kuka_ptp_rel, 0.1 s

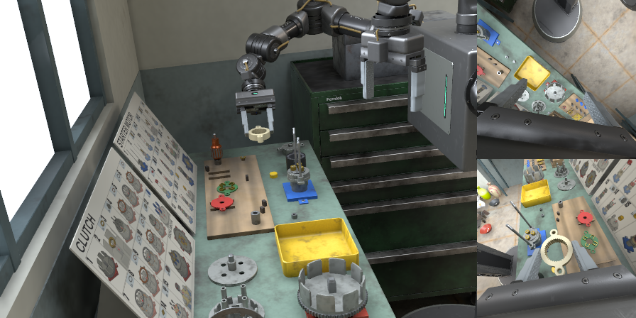R joints 111 52 -120 102 -28 36 -111, 540 -209 952, 2 76 -65, 100 -2 0, 58. L joints 162 41 -113 130 -78 58 -158, 319 271 1160, 0 0 -100, -47 88 0, 110. Torso joints 636. Base. Camera 638 1265 1490, -2 -92 -39, -99 6 -10

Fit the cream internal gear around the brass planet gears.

R: PTP_REL {A1 1.10, A2 -0.13, A3 1.69, A4 3.57, A5 -0.32, A6 -2.25, A7 3.47}
R: GRIP(48.4)
